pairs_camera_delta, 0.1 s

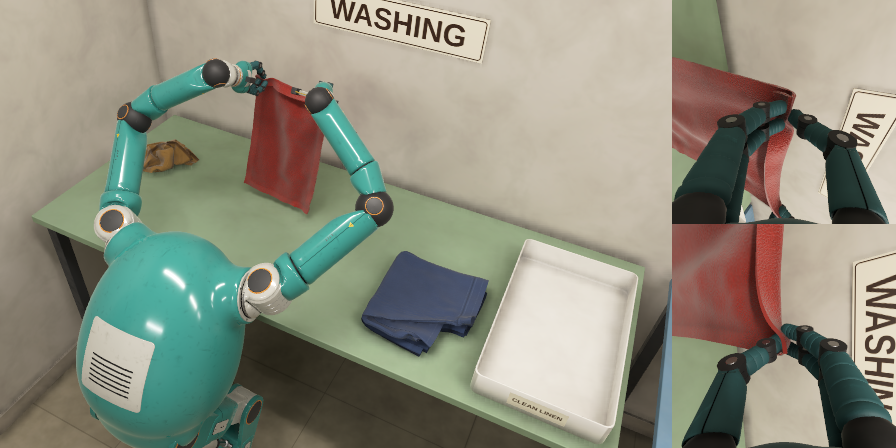R -36 -363 1701, 2 -26 97, 24 -94 -25, 0, tips 0 -6 146, 12 4 148, -12 6 147. L -223 -430 1775, 39 -14 91, 25 -93 -25, 1, tips 0 12 147, 12 -5 146, -12 -6 146. Base. Camera 1297, 3 -75 -66

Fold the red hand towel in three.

R: position x=+13 y=-16 z=+17 rotation rx=+0.2 ry=+0.1 rz=+0.0 grip=+1 thumb thumb_x=+0 thumb_y=+18 thumb_z=-9 index index_x=+0 index_y=-16 index_z=-8 middle middle_x=+0 middle_y=-14 middle_z=-6 | L: position x=+11 y=-11 z=+21 rotation rx=+0.2 ry=+0.2 rz=-0.1 grip=-1 thumb thumb_x=+0 thumb_y=-18 thumb_z=-9 index index_x=+0 index_y=+11 index_z=-5 middle middle_x=+0 middle_y=+13 middle_z=-6 | base forward=+0 left=+0 turn_left=+0.0
